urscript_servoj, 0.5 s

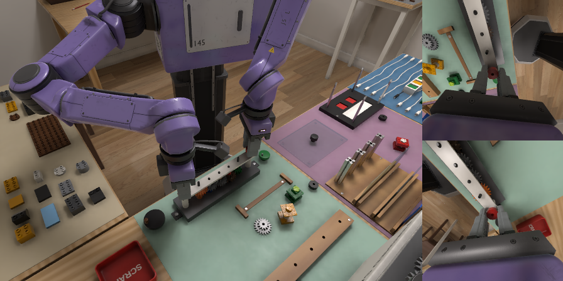R joints 65 52 110 109 -65 -116 -172, 478 -208 895, 0 0 -100, 99 -10 0, 25. L joints 140 -12 35 107 -12 -42 149, 405 -4 896, 0 -1 -100, -99 11 0, 24. Torso joints 744. Base. Camera 829 -254 1404, -67 22 -71, 31 95 0
servoj([1.1397, 0.9098, 1.9155, 1.8956, -1.1408, -2.0293, -3.0007]) # right
rq_move(188) # right
servoj([2.4419, -0.2106, 0.6147, 1.8589, -0.2157, -0.7348, 2.5927]) # left
rq_move(189) # left
set_torso([0.744])
set_base([0.000, 0.000, 0.0000])

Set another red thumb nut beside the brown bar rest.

servoj([1.2008, 0.9026, 1.9071, 1.8783, -1.0728, -2.0710, -2.8682]) # right
rq_move(255) # right
servoj([2.4659, -0.1540, 0.6488, 1.8683, -0.2397, -0.8016, 2.5115]) # left
rq_move(254) # left
set_base([0.000, 0.000, 0.0001])
